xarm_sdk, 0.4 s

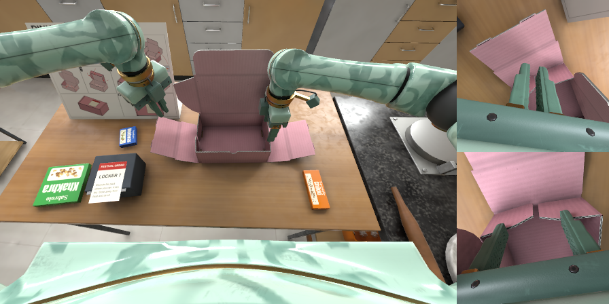R 487 -130 881, 0 0 -100, -100 -3 0, 68. L 495 191 953, 9 -4 -99, 78 -62 10, 10. Base. Head 0 60. Camera 138 0 1337, 50 0 -87, 0 -100 0
right.set_servo_cartesian([486.6, -130.3, 881.4, -179.9, -0.1, -88.4])
right.set_gripper_position(527)
left.set_servo_cartesian([494.8, 190.5, 953.4, 174.2, -1.3, 51.7])
left.set_gripper_position(77)
base.move(0.0, 0.0, 0.0)
head.move(-0.1, 60.3)

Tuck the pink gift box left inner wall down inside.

right.set_servo_cartesian([486.1, -130.5, 872.7, -180.5, -0.1, -88.3])
left.set_servo_cartesian([504.8, 251.7, 926.2, 168.9, 0.6, 14.5])
base.move(-0.1, 0.0, 0.0)
head.move(-0.2, 60.2)
